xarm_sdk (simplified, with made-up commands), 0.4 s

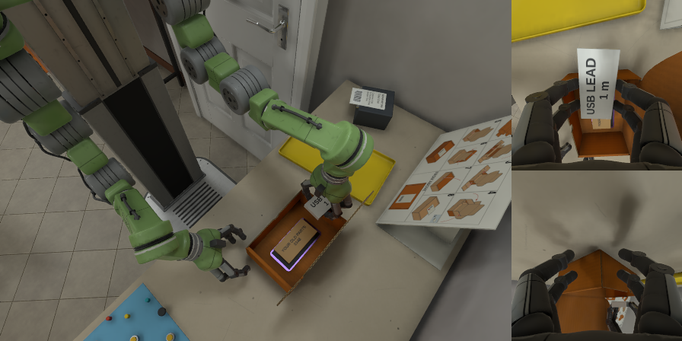R 520 -98 849, 37 45 -81, -77 63 0, 64, tips 19 -40 147, 18 40 146, -18 40 147, -18 -40 146. L 601 145 905, 0 1 -100, 99 -11 0, 47, tips 18 32 146, 18 -31 146, -18 -31 146, -18 32 146. Base. Camera 688 -170 1578, -36 34 -87, 73 68 -4
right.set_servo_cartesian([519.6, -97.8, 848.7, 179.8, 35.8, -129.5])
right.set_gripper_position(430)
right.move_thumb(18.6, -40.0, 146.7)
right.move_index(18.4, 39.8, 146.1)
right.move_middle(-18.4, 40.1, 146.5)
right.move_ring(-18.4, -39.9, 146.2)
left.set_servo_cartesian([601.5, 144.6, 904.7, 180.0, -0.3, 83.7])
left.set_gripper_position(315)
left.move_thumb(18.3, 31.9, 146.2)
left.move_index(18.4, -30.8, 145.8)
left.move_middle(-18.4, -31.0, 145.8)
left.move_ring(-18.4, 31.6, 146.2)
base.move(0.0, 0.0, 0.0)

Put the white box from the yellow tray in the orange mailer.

right.set_servo_cartesian([519.0, -97.9, 849.1, 179.8, 35.8, -129.4])
right.set_gripper_position(432)
right.move_thumb(18.6, -40.8, 146.6)
right.move_index(18.4, 39.5, 146.3)
right.move_middle(-18.4, 39.9, 146.5)
right.move_ring(-18.4, -39.5, 146.4)
left.set_servo_cartesian([603.7, 49.7, 903.8, 180.2, 0.0, 87.9])
left.set_gripper_position(215)
left.move_thumb(18.3, 22.9, 144.3)
left.move_index(18.4, -18.3, 143.2)
left.move_middle(-18.4, -17.7, 143.2)
left.move_ring(-18.4, 18.3, 143.5)
base.move(0.0, -0.1, 0.0)
